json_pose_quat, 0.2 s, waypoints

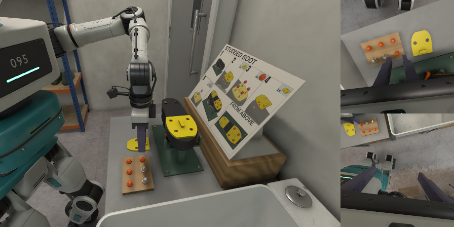R 235 -229 446, 0 0 -100, 0 -100 0, 128. L 421 79 93, 0 0 -100, -20 98 0, 32. Base. Camera 549 -387 536, -7 84 -54, 99 12 6
{"right": {"position": [0.235, -0.229, 0.446], "rotation": [0.000, -1.000, 0.000, 0.000], "gripper": 0.128}, "left": {"position": [0.421, 0.079, 0.093], "rotation": [0.000, 0.099, -0.995, -0.001], "gripper": 0.032}, "base": [0.000, 0.000, 0.000]}

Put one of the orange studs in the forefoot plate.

{"right": {"position": [0.236, -0.229, 0.446]}, "left": {"position": [0.421, 0.078, 0.067], "rotation": [0.000, 0.164, -0.987, -0.001]}}
